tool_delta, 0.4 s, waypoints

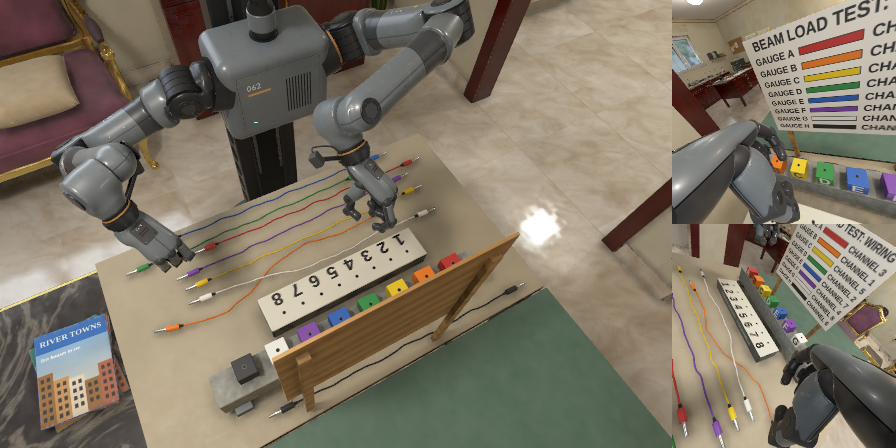R -320 828 420, -7 99 10, 84 12 -53, 16, tips 17 23 108, 26 67 109, 6 44 75, -13 40 67. L 87 761 461, -11 94 -31, -91 3 41, 16, tips 17 -23 108, 26 -67 109, 6 -44 75, -13 -40 67. Base. Camera 1896, 3 86 52, 100 -3 0

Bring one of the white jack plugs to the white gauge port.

R507512527509501464497t500503500i500500499m500500500r500500500 L448490518504512450497t500497500i500500499m500500500r500501500 B500500500
